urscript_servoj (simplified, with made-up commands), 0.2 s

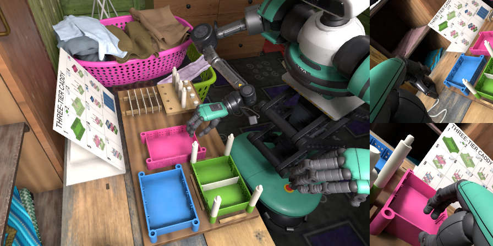R joints 83 34 -97 123 -3 -99 100, 529 -53 85, 44 -8 -90, 88 -17 44, 26, tips 14 26 124, 24 68 125, 7 67 126, -10 41 66, -21 39 60. L joints 46 70 13 103 105 -87 -26, 519 364 360, 17 -18 -97, -67 70 -25, 96, tips 15 12 123, 21 -106 124, 4 -106 125, -12 -107 122, -28 -104 102. Torso joints 89. Base. Camera 863 449 752, -34 -61 -72, -89 45 4
right: servoj([1.4495, 0.5930, -1.6868, 2.1549, -0.0576, -1.7344, 1.7534])
right: rq_move(185)
right: set_thumb([0.014, 0.026, 0.124])
right: set_index([0.024, 0.068, 0.125])
right: set_middle([0.007, 0.067, 0.126])
right: set_ring([-0.010, 0.041, 0.066])
right: set_little([-0.021, 0.039, 0.060])
left: servoj([0.8042, 1.2201, 0.2347, 1.7941, 1.8256, -1.5128, -0.4511])
left: rq_move(0)
left: set_thumb([0.015, 0.012, 0.123])
left: set_index([0.021, -0.106, 0.124])
left: set_middle([0.004, -0.106, 0.125])
left: set_ring([-0.012, -0.107, 0.122])
left: set_little([-0.028, -0.104, 0.102])
set_torso([0.089])
set_base([0.000, 0.000, 0.0000])

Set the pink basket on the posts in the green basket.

right: servoj([1.4164, 0.5870, -1.7033, 2.1176, -0.0917, -1.7034, 1.7781])
right: set_thumb([0.015, 0.026, 0.124])
right: set_little([-0.021, 0.039, 0.059])
set_base([0.000, 0.000, -0.0001])
